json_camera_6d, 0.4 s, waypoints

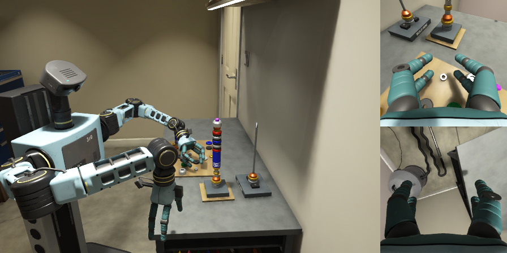R -69 276 814, 2 93 36, 31 -35 88, 112, tips 19 -66 131, 19 66 131, -19 66 131, -19 -66 131. L 28 155 1249, 43 73 -53, -87 20 -44, 40, tips 19 28 131, 19 -28 131, -19 -28 131, -19 29 131. Base. Camera 658, -2 -93 -36
{"right": {"position": [-0.069, 0.276, 0.814], "rotation": [-0.951, -0.096, 0.295, 0.310, -0.350, 0.884], "gripper": 0.112, "thumb": [0.019, -0.066, 0.131], "index": [0.019, 0.066, 0.131], "middle": [-0.019, 0.066, 0.131], "ring": [-0.019, -0.066, 0.131]}, "left": {"position": [0.028, 0.155, 1.249], "rotation": [0.219, -0.653, -0.725, -0.874, 0.199, -0.444], "gripper": 0.040, "thumb": [0.019, 0.028, 0.131], "index": [0.019, -0.028, 0.131], "middle": [-0.019, -0.028, 0.131], "ring": [-0.019, 0.029, 0.131]}, "base": [0.000, 0.000, 0.000]}

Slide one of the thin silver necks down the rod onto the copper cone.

{"right": {"position": [-0.069, 0.275, 0.813], "rotation": [-0.951, -0.096, 0.295, 0.310, -0.351, 0.884], "gripper": 0.112, "thumb": [0.019, -0.066, 0.131], "index": [0.019, 0.066, 0.131], "middle": [-0.019, 0.066, 0.131], "ring": [-0.019, -0.066, 0.131]}, "left": {"position": [0.029, 0.175, 1.257], "rotation": [0.219, -0.653, -0.725, -0.874, 0.199, -0.443], "gripper": 0.026, "thumb": [0.019, 0.022, 0.131], "index": [0.019, -0.022, 0.131], "middle": [-0.019, -0.022, 0.131], "ring": [-0.019, 0.022, 0.131]}, "base": [0.001, -0.001, 0.000]}
